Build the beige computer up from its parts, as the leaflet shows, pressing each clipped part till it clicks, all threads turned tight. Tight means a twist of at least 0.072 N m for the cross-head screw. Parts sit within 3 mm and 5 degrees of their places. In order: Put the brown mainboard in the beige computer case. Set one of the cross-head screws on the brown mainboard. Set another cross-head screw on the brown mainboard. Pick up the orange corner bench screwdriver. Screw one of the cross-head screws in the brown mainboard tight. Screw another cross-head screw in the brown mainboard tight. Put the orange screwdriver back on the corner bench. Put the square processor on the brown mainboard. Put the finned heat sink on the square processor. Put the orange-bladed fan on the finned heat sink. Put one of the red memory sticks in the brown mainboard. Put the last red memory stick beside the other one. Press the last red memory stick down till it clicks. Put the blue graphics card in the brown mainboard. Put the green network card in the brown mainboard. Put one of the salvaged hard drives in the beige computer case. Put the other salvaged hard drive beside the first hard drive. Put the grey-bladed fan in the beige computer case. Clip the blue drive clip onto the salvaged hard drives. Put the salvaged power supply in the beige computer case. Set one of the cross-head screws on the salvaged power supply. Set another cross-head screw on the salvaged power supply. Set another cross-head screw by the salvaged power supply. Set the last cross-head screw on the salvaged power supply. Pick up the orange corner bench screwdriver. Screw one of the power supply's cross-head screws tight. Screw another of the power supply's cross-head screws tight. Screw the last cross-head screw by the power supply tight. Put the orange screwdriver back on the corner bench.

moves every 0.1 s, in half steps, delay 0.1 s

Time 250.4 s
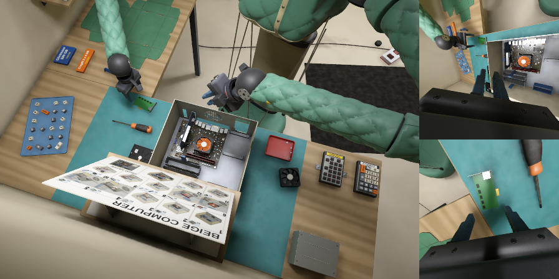C569 R412768411501600500451500413068e395673530 L497693360444579525560560448017e636616290

R504570501
R503560499
R502542501
R504524501
R503510502
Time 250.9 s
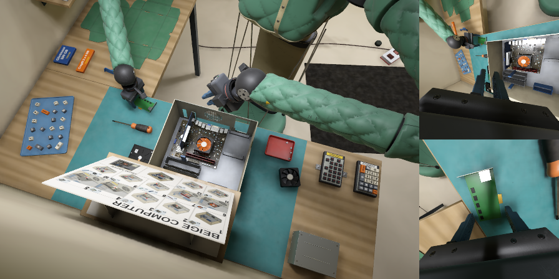C569 R412783410500600501451500413068e397680526 L497693360444579525560560448017e636616290

R503504502500500500460
R502504501500500500460
R502504501500500500460
R499498497
R499498497500500500503
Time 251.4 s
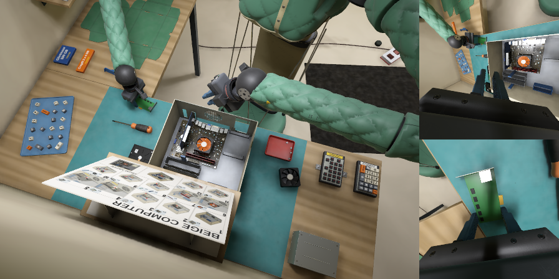C569 R413784411500600500451500413051e397680526 L498693360444579525560560448017e636616290

hold
hold
hold
R502498501500500500514
hold
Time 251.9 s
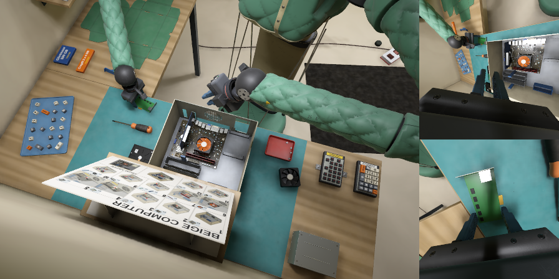C569 R412784410500600500451500413054e397680526 L497693360444579525560560448017e636616290

R503496499
R503476499
R502452501
R502430501500502500500
R506424502
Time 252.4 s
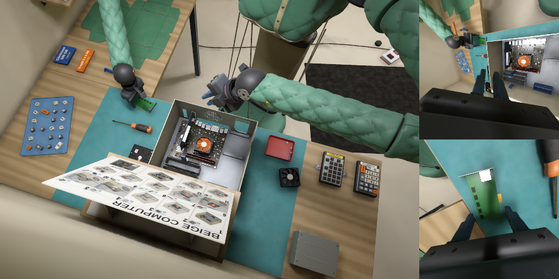C569 R412780410500600500451500413068e397678527 L497693360444579525560560448017e636616290

R503440502
R502464501
R502484501
hold
hold
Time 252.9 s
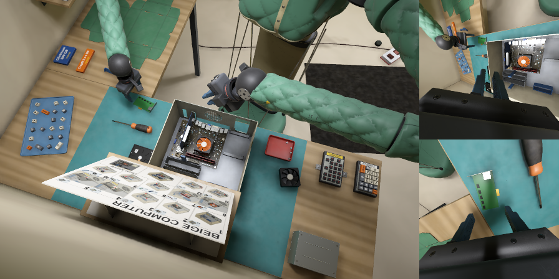C569 R412768411500600500451500413068e396673530 L497693360444579525560560448017e636616290

R504498501
hold
hold
hold
R504496501
hold
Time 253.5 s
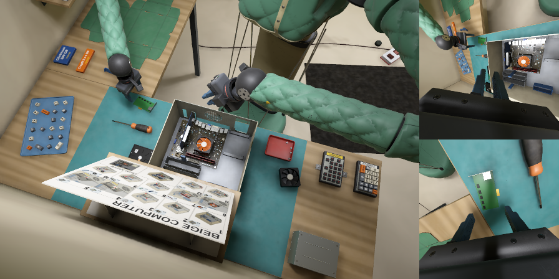C569 R413768411500600500451500413068e396673530 L497693360444579525560560448017e636616290

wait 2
R502530501
R500562500501500503500
R502574501
R501556498
R502542501
